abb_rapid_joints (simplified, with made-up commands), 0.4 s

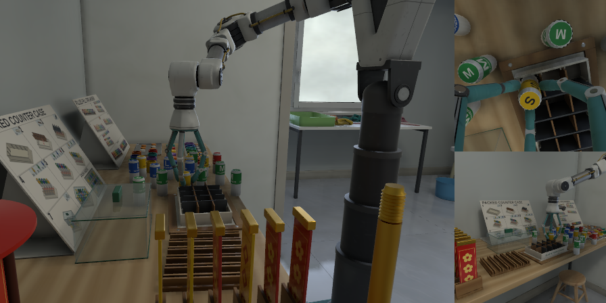R joints 69 42 -105 105 66 -67 -61, 505 -166 65, 0 0 -100, -66 75 1, 32, tips 0 -23 199, 19 11 199, -20 11 199. Torso joints 496. Base. Camera 618 742 349, -25 -95 -21, -97 25 2
MoveAbsJ [69.4,41.8,-105.2,105.1,65.9,-67.2,-60.7], v10, fine, tool0;
g_MoveTo 32.0;
Set_thumb [0.0,-23.1,198.7];
Set_index [18.5,10.9,199.5];
Set_middle [-19.7,11.0,199.4];
Set_torso [495.5];
Set_base [0.0,0.0,0.0];

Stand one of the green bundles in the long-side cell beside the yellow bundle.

MoveAbsJ [72.1,43.3,-104.2,108.5,68.0,-69.9,-60.2], v60, fine, tool0;
g_MoveTo 39.8;
Set_thumb [0.0,-25.3,198.6];
Set_index [22.9,13.2,199.2];
Set_middle [-23.3,13.3,199.0];
